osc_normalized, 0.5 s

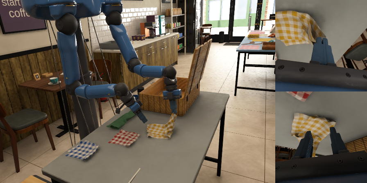R 446 -110 882, 37 32 -88, -75 65 -8, 41. L 603 -24 917, 19 -22 -96, 98 10 17, 2. Base. Camera 996 -1052 1451, -49 80 -34, 87 49 -7

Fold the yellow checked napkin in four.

[0.038, -0.065, -0.009, -0.102, 0.014, 0.510, 0.19, 0.125, -0.007, -0.113, 0.051, -0.094, 0.019, 1.00, 0.000, 0.000, 0.000]
